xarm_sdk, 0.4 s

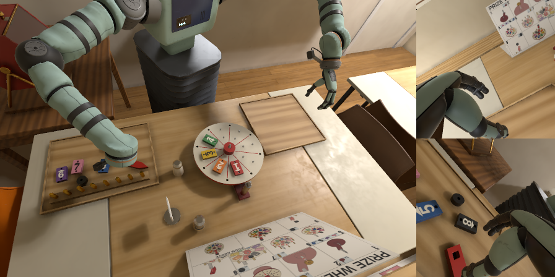R 348 -450 76, 0 1 -100, -94 33 0, 65, tips 13 0 104, 18 78 105, 4 78 105. L 622 192 192, -7 -29 -96, -97 25 -1, 58, tips 13 -4 105, 18 -75 105, 4 -75 105. Base. Camera 765 -479 706, -40 39 -83, 62 78 7
right.set_servo_cartesian([347.9, -450.1, 76.1, 179.7, 0.3, -109.3])
right.set_gripper_position(689)
right.move_thumb(12.9, 0.3, 104.5)
right.move_index(17.5, 78.5, 105.3)
right.move_middle(3.7, 78.0, 105.2)
left.set_servo_cartesian([622.4, 192.2, 192.1, -179.4, -17.1, -104.8])
left.set_gripper_position(615)
left.move_thumb(12.8, -3.8, 104.5)
left.move_index(17.6, -74.7, 105.2)
left.move_middle(3.7, -74.6, 105.4)
base.move(0.0, 0.0, 0.0)

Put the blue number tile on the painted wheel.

right.set_servo_cartesian([308.7, -534.6, 53.6, 180.1, -0.1, -122.5])
right.set_gripper_position(687)
right.move_thumb(13.1, 0.9, 104.4)
right.move_index(17.5, 78.5, 104.9)
right.move_middle(3.8, 78.2, 105.2)
left.set_servo_cartesian([622.5, 192.2, 191.9, -179.5, -17.1, -104.8])
left.set_gripper_position(617)
left.move_thumb(12.8, -3.8, 104.6)
left.move_index(17.6, -75.0, 105.3)
left.move_middle(3.7, -74.5, 105.4)
